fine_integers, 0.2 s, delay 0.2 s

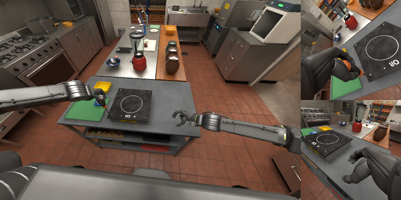R 418 -115 174, -13 51 -85, 97 25 1, 44, tips 12 11 104, 20 67 105, 5 68 105, -8 34 55, -18 33 50. L 460 323 256, -3 0 -100, -99 -14 3, 24, tips 13 -19 104, 19 -55 105, 6 -58 105, -9 -36 47, -18 -35 43. Base. Head 6 52. Camera 128 9 721, 62 6 -78, 10 -99 0
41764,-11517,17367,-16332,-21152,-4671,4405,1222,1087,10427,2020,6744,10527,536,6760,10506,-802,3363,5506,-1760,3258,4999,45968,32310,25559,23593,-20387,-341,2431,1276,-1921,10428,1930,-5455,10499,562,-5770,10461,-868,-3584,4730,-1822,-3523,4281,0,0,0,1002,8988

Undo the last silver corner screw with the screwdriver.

41798,-11542,17309,-16331,-21141,-4666,4430,1202,1075,10416,2018,6761,10527,489,6733,10503,-804,3368,5491,-1790,3307,4951,45999,33040,25807,11694,-29149,-133,919,1355,-3857,9913,1812,-4737,10296,518,-4631,10042,-895,-3510,4697,-1789,-3526,4281,1,1,1,1000,8989
